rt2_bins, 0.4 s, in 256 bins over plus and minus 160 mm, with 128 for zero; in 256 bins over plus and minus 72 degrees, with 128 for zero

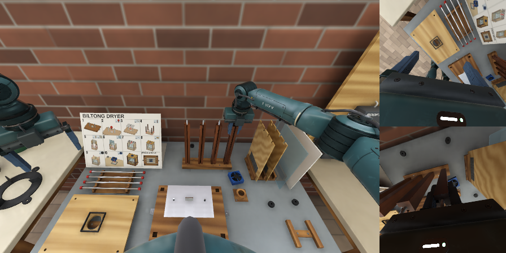R 626 -198 255, 10 0 -100, -4 -100 0, 26. L 390 389 372, 0 0 -100, 63 -77 0, 110. Base. Head 0 40. Camera 114 0 711, 77 0 -64, 0 -100 0

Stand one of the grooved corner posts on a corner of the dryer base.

0 128 128 138 128 128 128 226 128 128 128 128 128 128 0 128 128 128 128 128
